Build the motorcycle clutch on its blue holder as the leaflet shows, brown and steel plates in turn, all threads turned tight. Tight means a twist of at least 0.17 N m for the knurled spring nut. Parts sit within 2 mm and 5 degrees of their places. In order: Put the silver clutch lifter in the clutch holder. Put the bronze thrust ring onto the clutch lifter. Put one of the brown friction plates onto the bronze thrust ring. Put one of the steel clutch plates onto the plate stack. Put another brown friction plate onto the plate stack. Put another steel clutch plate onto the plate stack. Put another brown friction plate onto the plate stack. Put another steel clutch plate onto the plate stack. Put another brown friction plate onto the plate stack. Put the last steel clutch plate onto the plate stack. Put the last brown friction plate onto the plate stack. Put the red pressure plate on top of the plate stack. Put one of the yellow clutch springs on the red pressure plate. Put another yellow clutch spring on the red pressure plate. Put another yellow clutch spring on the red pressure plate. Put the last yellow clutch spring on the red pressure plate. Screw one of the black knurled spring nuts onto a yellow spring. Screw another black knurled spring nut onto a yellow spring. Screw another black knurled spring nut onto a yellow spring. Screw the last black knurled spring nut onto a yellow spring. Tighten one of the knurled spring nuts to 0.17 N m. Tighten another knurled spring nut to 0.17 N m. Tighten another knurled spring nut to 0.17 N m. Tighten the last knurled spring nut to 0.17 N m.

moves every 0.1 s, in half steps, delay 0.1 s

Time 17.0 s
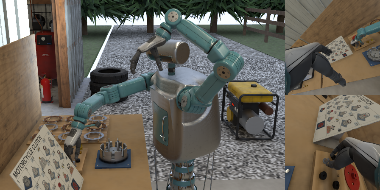C516 R419682604500600500452500412010t515529625i515565625m506544574e454631694 L503573585500600500594500533096t515512623i521394624m504394625e580567572

R499512499
hold
R500500500
hold
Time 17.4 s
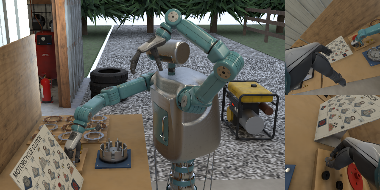C516 R419685604500600500452500412010t515529625i515565625m506544574e454633694 L503573585500600500594500533096t515512623i521394624m504394625e580567572

Rt500504500i500498500
Rt500506500i500496500
Rt500506500i500496500
Rt500505500i500495500
Rt500505500i501495500
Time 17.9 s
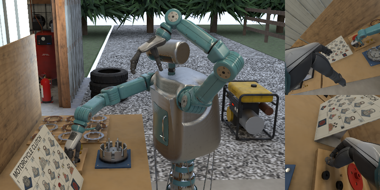C516 R419685604500600500452500412003t515534625i515561625m506544574e454633694 L503573585500600500594500533096t515512623i521394624m504394625e580567572

Rt500503500i501495500
Rt500504499i500497499
Rt501508497i501494497m500500498
Rt501509497i501493497m500500497
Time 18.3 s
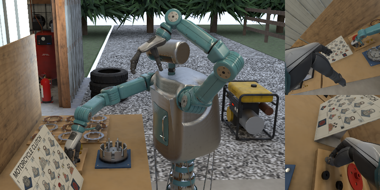C516 R419685604500600500452500412001t515536625i516559626m506544574e454633694 L503573585500600500594500533096t515512623i521394624m504394625e580567572

Rt501509497i502491497m500500497
Ri501491498m500500497
Rm500500497
Rm500500497
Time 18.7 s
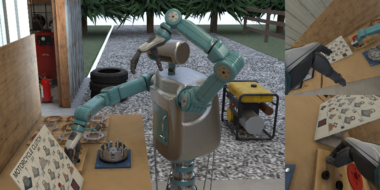C516 R419685604500600500452500412000t515537624i516559626m506544570e454633694 L503573585500600500594500533096t515512623i521394624m504394625e580567572

hold
R500498500m500500497
R500482500
R500462500
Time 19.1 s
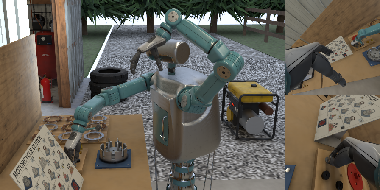C516 R419685604500600500452500412000t515537624i516559626m507544567e454633694 L503573585500600500594500533096t515512623i521394624m504394625e580567572

R501450501m500500497
R507446504500496500500e487466513
R521448516500490500500e477462531
R538452527500484500500m500501498e472468548
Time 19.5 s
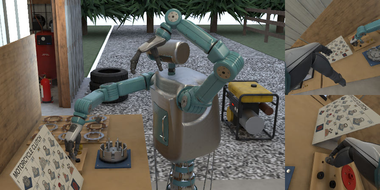C516 R420674605499600500454500411000t515537624i516559626m507544564e452628695 L503573585500600500594500533096t515512623i521394624m504394625e580568572

R557454540500476497500e469478559
R571454548500468497500e470482566
R578458552501464499500
R581464555500464500500
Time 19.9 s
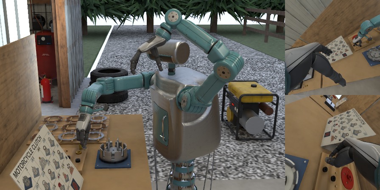C516 R433665614500600500472500404000t515537624i516559626m507545562e446622707 L503573585500600500594500533096t515512623i521394624m504394625e580568571

R583474555501464499500
R581482555501464499500
R578490552501464499500
R575498550501466499500
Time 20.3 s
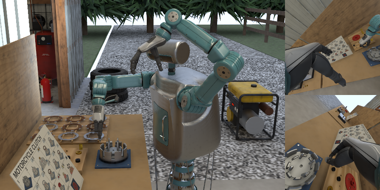C516 R450659625499600500497500400000t515537624i516559626m507545562e443621720 L503573585500600500594500533096t515512623i521394624m504394625e580567571

R564500541500472497500
R547502530500480497500
R524502516501488499500
hold
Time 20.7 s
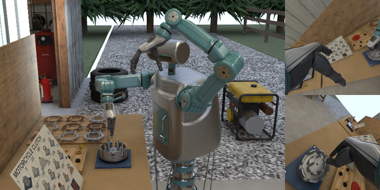C516 R462659633500600500515500401000t515537624i516559626m507545562e442623726 L503573585500600500594500533096t515512623i521394624m504394625e580567571

hold
R501518504496500499500
R503536508492500497500
R501550507
